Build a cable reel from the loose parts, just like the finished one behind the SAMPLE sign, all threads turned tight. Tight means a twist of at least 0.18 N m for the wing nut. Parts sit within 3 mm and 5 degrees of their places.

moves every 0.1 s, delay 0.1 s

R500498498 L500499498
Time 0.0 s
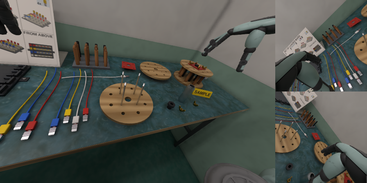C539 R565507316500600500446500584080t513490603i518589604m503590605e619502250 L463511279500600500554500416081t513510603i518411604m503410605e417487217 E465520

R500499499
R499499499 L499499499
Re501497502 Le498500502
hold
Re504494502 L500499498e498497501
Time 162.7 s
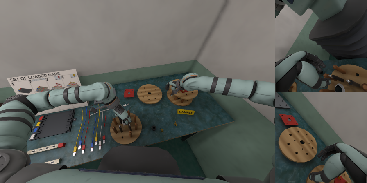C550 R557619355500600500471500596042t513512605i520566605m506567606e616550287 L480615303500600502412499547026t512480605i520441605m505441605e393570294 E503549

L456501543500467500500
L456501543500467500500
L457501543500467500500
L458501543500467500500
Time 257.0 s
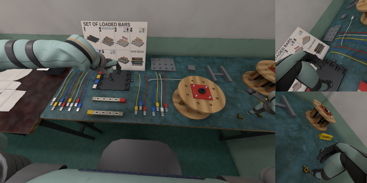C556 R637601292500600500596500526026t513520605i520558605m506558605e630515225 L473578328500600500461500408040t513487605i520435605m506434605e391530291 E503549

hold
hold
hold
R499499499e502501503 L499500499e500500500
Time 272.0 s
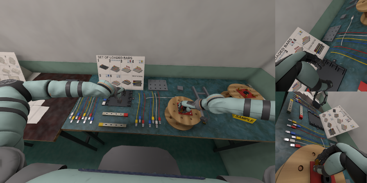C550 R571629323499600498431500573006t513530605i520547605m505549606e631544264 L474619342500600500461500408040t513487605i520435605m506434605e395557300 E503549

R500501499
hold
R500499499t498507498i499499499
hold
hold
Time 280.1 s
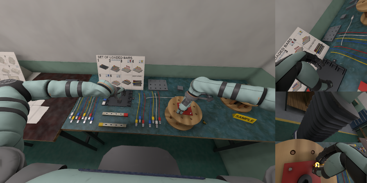C550 R572629323522597512416525451017t513525605i520554605m506555605e622553280 L474619342500600500461500408040t513487605i520435605m506434605e395557300 E503549

R499499501500558500500
R499499502501558500500
R500498502501558500500
R500498501501558501500m499498499
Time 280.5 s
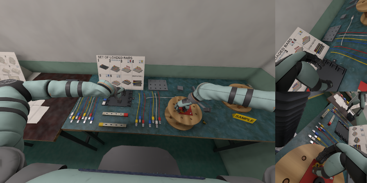C550 R571629323524597491409526533017t513525605i520554605m506555605e627549273 L474619342500600500461500408040t513487605i520435605m506434605e395557300 E503549

R500498500501558501500
R501499500500559500500m499497499
R501499500500559500500
R501498500501558500500
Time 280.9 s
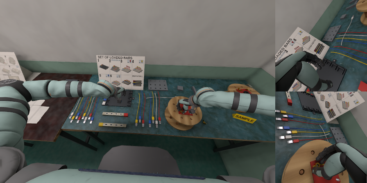C550 R571629323511597477458526587017t513525605i520554605m505555605e628548270 L474619342500600500461500408040t513487605i520435605m506434605e395557300 E503549

R501498500501558500500
R501499500501559500500m500496499e488506520
R502499500500558499500
R502498499500550499500
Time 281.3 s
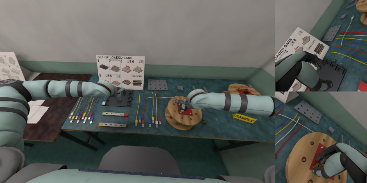C550 R571628324486597479550525583017t513524605i520554605m505554605e625551275 L474619342500600500461500408040t513487605i520435605m506434605e395557300 E503549

R500495499500511499500t500501499
R498491499499470500500t500502499m500497499
R498488498499451500500
R498488498500445500500m500501500
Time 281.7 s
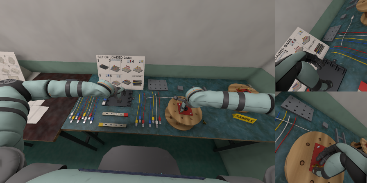C550 R571626324487597478549525584014t513525604i520554605m505551604e624551277 L474619342500600500461500408040t513487605i520435605m506434605e395557299 E503549

R497493498500444500500m500502501
R497497498500444501500t500499500
R498498498500443501500
R499498498500443501500m500501500
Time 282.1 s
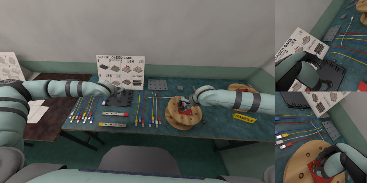C550 R570624323506597475480525595015t513526604i520554605m505553605e628548270 L474619342500600500461500408040t513487605i520435605m506434605e395557300 E503549

R499499497500444501500
R499499497500444500500
R499498497500444500500
R500498497500444500500
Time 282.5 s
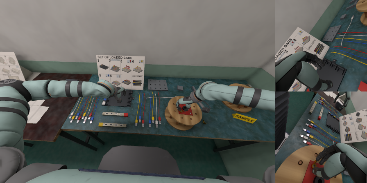C550 R571624323522597488415525547016t513525604i520554605m505553605e628547271 L474619342500600500461500408040t513487605i520435605m506434605e395557300 E503549

R500498497500444501500
R501498497500444501500e488506519
R501499498500444500500
R501499498500444499500
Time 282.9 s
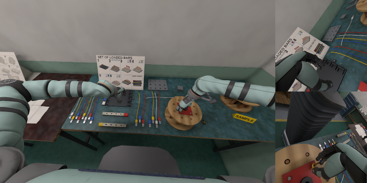C550 R571624322522597511413524458016t513525604i520554605m505554605e624550277 L474619342500600500461500408040t513487605i520435605m506434605e395557300 E503549

R502498498500445499500
R502500498500453500500
R500508499500485500500
R499514499500519499500
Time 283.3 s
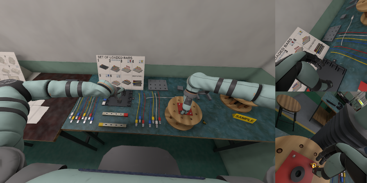C550 R572624322510597522460524412016t513525604i520554605m505554605e619553283 L474619342500600500461500408040t513487605i520435605m506434605e395557300 E503549

R499510499501541499500
R500502501501552499500
R500499501500556500500
R499499501500558500500e513490482
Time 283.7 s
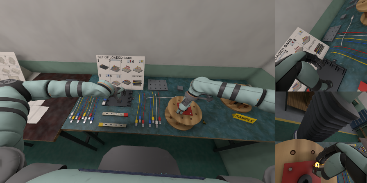C550 R572629323522597512416525451017t513525604i520554605m505555605e622554280 L474619342500600500461500408040t513487605i520435605m506434605e395557300 E503549

R499499501501558500500
R499498502501558500500
R500499501501559500500m500497499
R500499501501559500500
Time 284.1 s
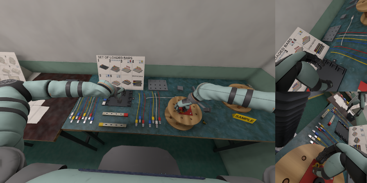C550 R572629323524597491409526533017t513525604i520554605m505555605e627550273 L474619342500600500461500408040t513487605i520435605m506434605e395557300 E503549

R500498501501557501500
R501498500501557501500
R501498500500558500500
R501499500500559500500t500504499i499498500m500497499
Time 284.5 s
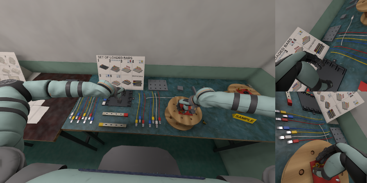C550 R571629323508597476467525591017t513525604i520554605m506555605e628549270 L474619342500600500461500408040t513487605i520435605m506434605e395557300 E503549

R501499500501559500500t501508498i499496499m500495498
R501498499501558499500t501509498
R501498499500558499500e486504523
R502499500500554499500t501505499m499496499
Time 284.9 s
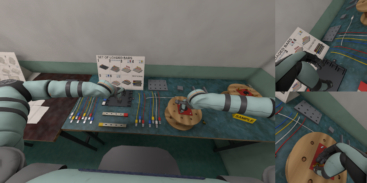C550 R571629323487597479550525583010t512529603i519550604m506553605e625554274 L474619342500600500461500408040t513487605i520435605m506434605e395557300 E503549

R501499501500533499500t501502500
Rt501501500m500499500
Rt501500500i500501500
Ri500501501
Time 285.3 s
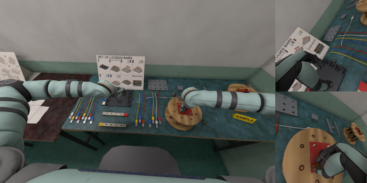C550 R571629324480597486578524557008t511529603i519550604m505551604e622554281 L474619342500600500461500408040t513487605i520435605m506434605e395557300 E503549

R499498499499497500500t502499501m500501501
R498494499499479500500t502498501
R497491499499458500500i501501500
R497489498500448500500t500497500i501503500m500502500
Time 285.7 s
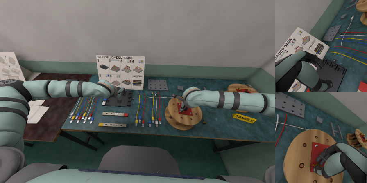C550 R571627324484597481564525573011t513528604i519551605m505552605e622553279 L474619342500600500461500408040t513487605i520435605m506434605e395557300 E503549

R498488498500445501500m500502500
R498492498500444501500
R498497498500444501500
R498499497500444501500
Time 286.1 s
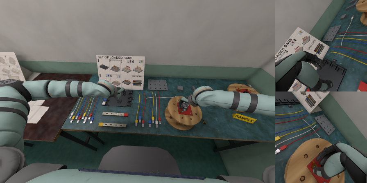C550 R571624324503597475489526596015t513525604i520554605m505554605e628550271 L474619342500600500461500408040t513487605i520435605m506434605e395557300 E503549

R498498498500444501500
R499498498500444501500
R499499497500444500500
R500499497501444500500
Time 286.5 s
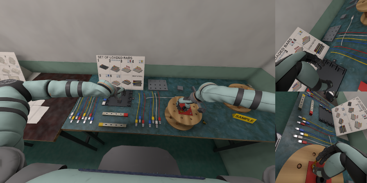C550 R571624323521597485421525555016t513525604i520554605m505554605e628548269 L474619342500600500461500408040t513487605i520435605m506434605e395557300 E503549

R500498497500444501500
R500498496500444500500
R501498497500443500500
R501498498500443500500
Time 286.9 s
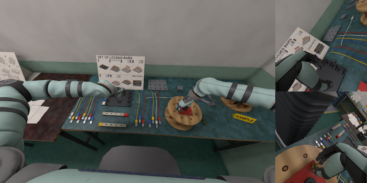C550 R571624322524597506406525477016t513525604i520554605m505554605e626551274 L474619342500600500461500408040t513487605i520435605m506434605e395557300 E503549

R501499498500444500500e486504520
R501499498500446499500
R501500499500453499500
R501507499500484499500
